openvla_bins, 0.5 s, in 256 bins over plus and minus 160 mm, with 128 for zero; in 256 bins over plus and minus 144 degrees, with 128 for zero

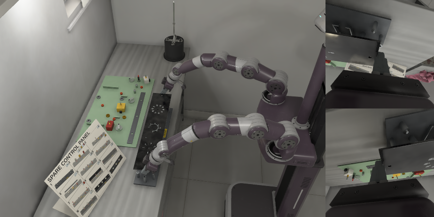R 0 -100 2099, -42 59 69, -16 70 -70, 0. L -91 320 1664, -44 60 66, -15 68 -72, 0. Base. Camera 2309, -3 -72 -69

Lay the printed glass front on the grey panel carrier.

146 140 110 128 130 129 0 125 138 114 128 130 130 0 128 128 128
